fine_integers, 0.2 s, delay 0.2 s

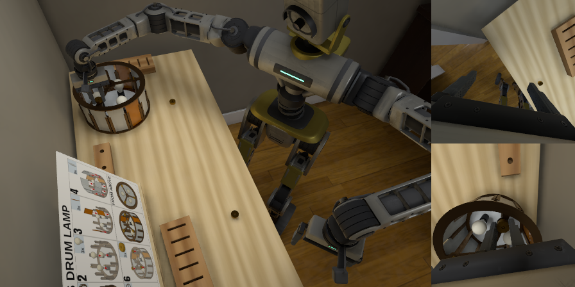R 374 -596 157, 0 0 -100, 86 -51 0, 24. L 460 280 242, 0 0 -100, 13 -99 1, 110. Base. Camera 785 169 969, -50 -30 -81, -56 83 4
37438,-59581,15674,-27304,-15501,35,2441,46014,27995,24225,31295,2116,25,11000,0,0,0

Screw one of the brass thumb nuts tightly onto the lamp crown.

37376,-59588,15671,-29423,-11107,33,23,46001,27991,24244,31295,2116,25,11000,-2,2,2
